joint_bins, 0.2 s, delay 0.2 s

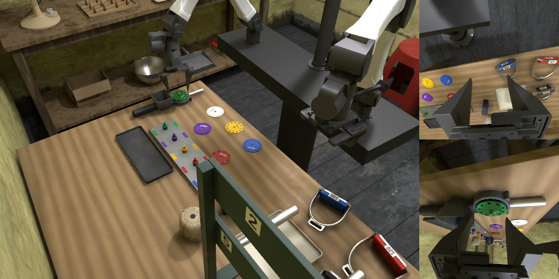R joints 5 34 101 30 56 -67, 476 -204 48, 15 57 -81, -97 25 0, 71. L joints -22 7 98 77 90 -25, 289 414 210, -4 -1 -100, 5 100 -2, 75. Camera 901 828 823, -35 -64 -68, -87 50 -3

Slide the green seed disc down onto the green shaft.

128 128 128 128 128 128 241 128 128 128 128 128 128 255
